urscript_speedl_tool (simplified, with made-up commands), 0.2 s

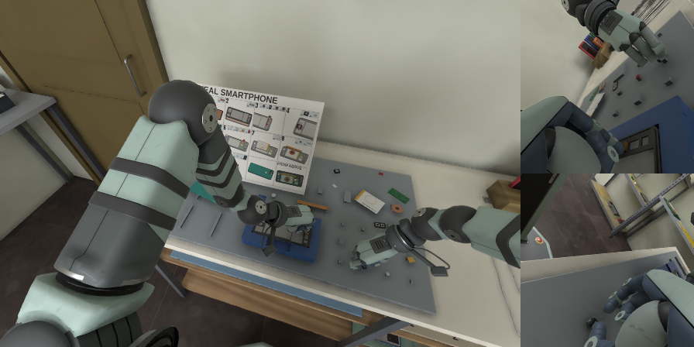R 271 618 231, -1 100 0, -99 0 -13, 6, tips 15 26 90, 15 53 91, 6 37 62, -9 34 55. L 128 588 321, 30 95 8, -92 31 -24, 0, tips 17 -37 67, 15 -39 104, 5 -36 62, -8 -33 56. Base. Head 22 48. Camera 645, 0 74 67, 100 0 0

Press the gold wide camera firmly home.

right: speedl(in_tool([-0.001, -0.003, 0.003, 0.00, 0.00, 0.00]), a=5)
right: rq_move(237)
right: set_thumb([0.000, 0.000, 0.000])
right: set_index([0.000, 0.000, 0.000])
right: set_middle([0.000, 0.000, 0.000])
right: set_ring([0.000, 0.000, 0.000])
left: speedl(in_tool([0.000, 0.000, 0.000, 0.00, 0.00, 0.00]), a=5)
left: rq_move(255)
left: set_thumb([0.000, 0.000, 0.000])
left: set_index([-0.001, -0.006, 0.000])
left: set_middle([0.000, 0.000, 0.000])
left: set_ring([0.000, 0.000, 0.000])
set_base([0.000, 0.000, 0.00])
set_head([0.00, 0.00])
